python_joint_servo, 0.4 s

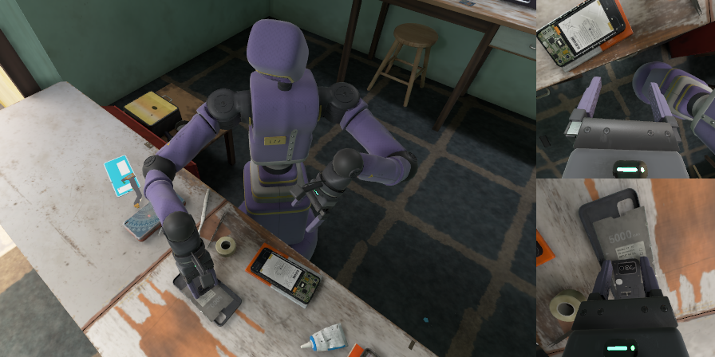R joints 73 52 -49 89 69 -79 -9, 502 -230 20, 41 18 -89, 57 -81 10, 40. L joints 83 35 -52 118 86 -91 4, 374 19 97, 15 -48 -87, -95 -31 1, 68. Torso joints 174. Camera 772 -109 759, -62 6 -79, 9 100 0
right.servo_j([1.274, 0.912, -0.856, 1.552, 1.211, -1.381, -0.154])
right.gripper.move(0.040)
left.servo_j([1.451, 0.615, -0.902, 2.056, 1.496, -1.583, 0.070])
left.gripper.move(0.068)
torso.move(0.174)

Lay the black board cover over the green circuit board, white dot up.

right.servo_j([1.320, 0.924, -0.834, 1.605, 1.263, -1.457, -0.167])
right.gripper.move(0.038)
left.servo_j([1.452, 0.616, -0.902, 2.060, 1.496, -1.583, 0.073])
